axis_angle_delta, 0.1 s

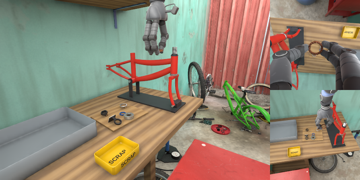R 737 2 1124, -1 -2 -100, 31 95 -2, 35, tips 0 -29 176, 15 28 178, -15 28 178. Base. Camera 586 673 1169, 35 -88 -32, -93 -35 -4

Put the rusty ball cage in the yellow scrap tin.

position: 1.3 5.7 -3.8; rotation: 0.68 -0.74 0.02 0.5; gripper: 2.0; thumb: 0.0 1.0 -0.3; index: 0.0 -0.7 -0.2; middle: 0.0 -0.8 -0.2
base: 0.0 0.0 0.0
